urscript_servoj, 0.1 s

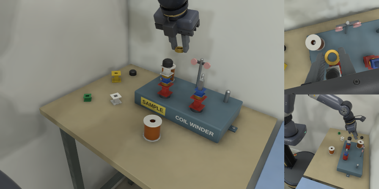R joints 7 42 68 4 43 -8, 686 -62 214, 46 -1 -89, -2 -100 0, 28. Torso joints 529. Camera 89 -316 451, 71 46 -54, 55 -83 2
servoj([0.1152, 0.7283, 1.1917, 0.0673, 0.7460, -0.1326])
rq_move(190)
set_torso([0.529])

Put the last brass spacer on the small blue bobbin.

servoj([0.1926, 0.6758, 1.2693, 0.0929, 0.7282, -0.1928])
rq_move(199)
